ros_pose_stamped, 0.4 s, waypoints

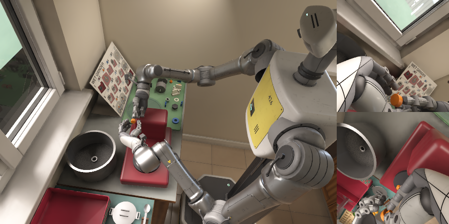R 604 -82 289, 0 100 -1, 0 -1 -100, 0, tips 17 39 133, 18 60 136, 7 48 68, -11 47 60. L 604 -54 291, -3 -99 -14, -96 -1 27, 35, tips 14 -25 134, 25 -77 135, 7 -77 136, -11 -77 131. Base. Camera 433 550 1101, 2 -65 -76, -99 -12 8
right_pose: {position: {x: 0.6036, y: -0.0822, z: 0.2893}, orientation: {x: -0.710, y: 0.001, z: 0.000, w: 0.704}}
right_gripper: {position: 0.0000}
right_thumb: {thumb_x: 0.0167, thumb_y: 0.0391, thumb_z: 0.1335}
right_index: {index_x: 0.0182, index_y: 0.0598, index_z: 0.1356}
right_middle: {middle_x: 0.0072, middle_y: 0.0483, middle_z: 0.0680}
right_ring: {ring_x: -0.0106, ring_y: 0.0466, ring_z: 0.0604}
left_pose: {position: {x: 0.6039, y: -0.0545, z: 0.2907}, orientation: {x: 0.596, y: -0.466, z: 0.388, w: 0.526}}
left_gripper: {position: 0.0353}
left_thumb: {thumb_x: 0.0144, thumb_y: -0.0252, thumb_z: 0.1341}
left_index: {index_x: 0.0253, index_y: -0.0768, index_z: 0.1351}
left_middle: {middle_x: 0.0066, middle_y: -0.0766, middle_z: 0.1356}
left_ring: {ring_x: -0.0112, ring_y: -0.0771, ring_z: 0.1313}
base: {forward: 0.0000, left: 0.0000, turn_left: 0.000}

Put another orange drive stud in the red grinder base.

right_pose: {position: {x: 0.6035, y: -0.0819, z: 0.2895}, orientation: {x: -0.710, y: 0.001, z: 0.000, w: 0.704}}
right_gripper: {position: 0.0004}
right_thumb: {thumb_x: 0.0177, thumb_y: 0.0502, thumb_z: 0.1305}
right_index: {index_x: 0.0198, index_y: 0.0480, index_z: 0.1313}
right_middle: {middle_x: 0.0072, middle_y: 0.0480, middle_z: 0.0679}
right_ring: {ring_x: -0.0106, ring_y: 0.0467, ring_z: 0.0604}
left_pose: {position: {x: 0.6039, y: -0.0544, z: 0.2905}, orientation: {x: 0.596, y: -0.466, z: 0.389, w: 0.526}}
left_gripper: {position: 0.0305}
left_thumb: {thumb_x: 0.0154, thumb_y: -0.0292, thumb_z: 0.1341}
left_index: {index_x: 0.0253, index_y: -0.0748, index_z: 0.1351}
left_middle: {middle_x: 0.0066, middle_y: -0.0726, middle_z: 0.1356}
left_ring: {ring_x: -0.0112, ring_y: -0.0731, ring_z: 0.1313}
base: {forward: 0.0001, left: 0.0001, turn_left: 0.000}
